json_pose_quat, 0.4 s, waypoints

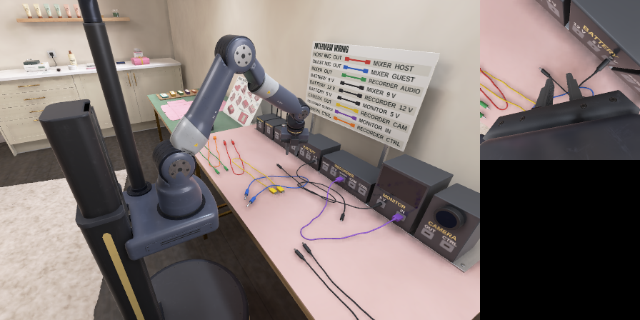R 579 71 916, 15 23 -96, 84 -55 0, 27. Base. Camera -42 -670 1429, 38 77 -51, 89 -45 -1
{"arm": {"position": [0.579, 0.071, 0.916], "rotation": [0.065, -0.871, -0.471, -0.121], "gripper": 0.027}, "base": [0.000, 0.000, 0.000]}

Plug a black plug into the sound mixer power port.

{"arm": {"position": [0.561, 0.091, 0.896], "rotation": [0.129, -0.733, -0.652, -0.146]}, "base": [0.000, 0.000, -0.001]}
